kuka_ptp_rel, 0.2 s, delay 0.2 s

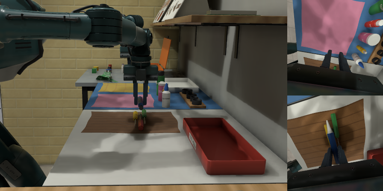R joints 89 -1 -96 74 -89 84 -15, 459 77 72, 0 0 -100, 100 -2 0, 18. L joints 94 65 -93 105 91 -90 -51, 444 325 122, 1 1 -100, 100 -3 1, 23. Torso joints 323. Base. Camera 413 -948 315, 5 98 -21, 100 -5 1

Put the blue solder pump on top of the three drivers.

R: PTP_REL {A1 -0.04, A2 -0.04, A3 -0.01, A4 0.02, A5 -0.04, A6 -0.08, A7 -0.10}
R: GRIP(8.3)
